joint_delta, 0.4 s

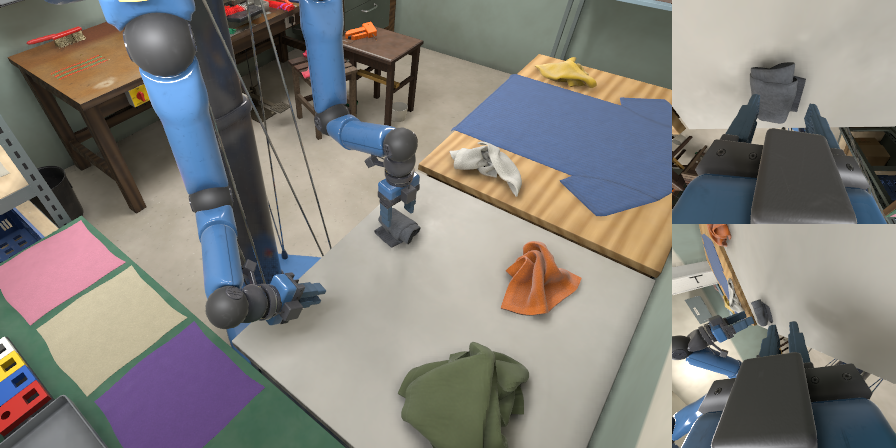R joints 35 -5 105 57 -112 -4, 391 -224 261, 21 80 -56, -14 -54 -83, 17. L joints -21 -1 115 -3 -114 3, 396 104 242, 2 5 -100, -29 -96 -5, 66. Torso joints 720. Base. Camera 780 -615 1047, -44 53 -72, 79 61 -3

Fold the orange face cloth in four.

L588504498616496487500 B500500500
